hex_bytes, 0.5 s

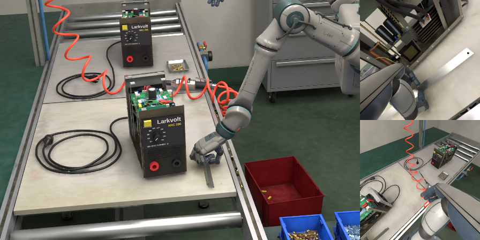R 115 550 2079, -19 81 -56, -49 41 77, 93, tips 15 -10 122, 21 103 119, 4 105 123, -13 105 119, -28 101 98. L 45 1007 1702, 0 100 0, 100 0 7, 0, tips 18 -33 104, 19 -62 103, 7 -33 74, -8 -28 67, -17 -31 59. Camera 1802, -2 44 90, 100 4 0

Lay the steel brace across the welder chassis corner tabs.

80080080080080080000080080080080080080080080080080080080080080080080680B6C5800800800FFF8007E07FE8088107F88018007F38037F27F6800800800
